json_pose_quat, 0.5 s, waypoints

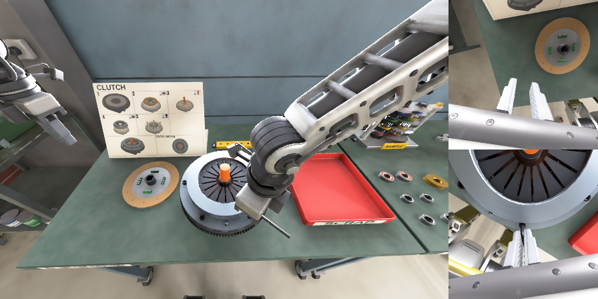R 267 -71 144, 0 0 -100, 77 -64 0, 5. L 419 420 233, -1 0 -100, -34 -94 1, 24. Base. Head 0 45. Camera 121 0 491, 71 0 -71, 0 -100 0
{"right": {"position": [0.267, -0.071, 0.144], "rotation": [0.001, -0.905, -0.426, 0.000], "gripper": 0.005}, "left": {"position": [0.419, 0.420, 0.233], "rotation": [0.003, 0.985, -0.175, -0.003], "gripper": 0.024}, "base": [0.000, 0.000, 0.000], "head": [0.001, 0.786]}

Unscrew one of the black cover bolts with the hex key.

{"right": {"position": [0.265, -0.065, 0.144], "rotation": [0.000, -0.989, 0.147, 0.001], "gripper": 0.000}, "left": {"position": [0.419, 0.419, 0.233]}}
